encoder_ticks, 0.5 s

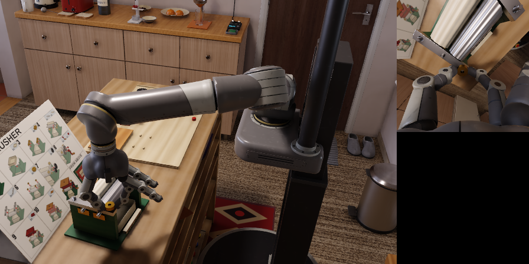R joints -93 63 -74 80 31 97 138, 438 513 144, 0 0 -100, -85 -53 0, 20, tips 0 -24 176, 30 127 155, 0 20 178, -30 126 155. Torso joints 798. Base. Camera 37 1229 877, 19 -82 -53, -97 -25 4
990,2763,1207,2958,2396,3148,3621,20,0,-24,176,30,127,155,0,20,178,-30,126,155,798,0,0,2048

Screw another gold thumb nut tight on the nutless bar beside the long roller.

989,2762,1206,2959,2396,3148,3620,38,0,-33,176,30,126,156,0,29,178,-30,125,156,798,0,0,2048
